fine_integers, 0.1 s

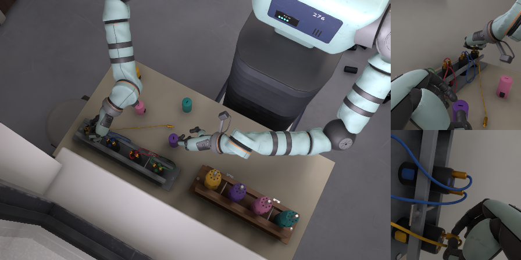R 589 -430 93, 34 -68 -65, 91 41 5, 0, tips 13 30 91, 16 46 92, 5 37 55. L 451 -156 110, -35 -61 -71, -87 50 0, 8, tips 15 -25 90, 15 -54 91, 5 -36 62. Base. Camera 754 12 1312, -26 -12 -96, -48 88 2
58874,-42980,9267,12948,19438,-5346,0,1336,2968,9055,1556,4589,9215,530,3712,5537,45069,-15581,10972,12072,-20912,4985,817,1466,-2460,9044,1458,-5436,9137,486,-3639,6169,0,0,0

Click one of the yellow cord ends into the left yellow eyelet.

58889,-42957,9191,12900,19452,-5341,0,1541,3669,8755,1721,3893,8812,530,3780,5368,45071,-15579,10978,12063,-20905,4999,858,1472,-2465,9045,1448,-5411,9123,478,-3653,6196,-1,12,1
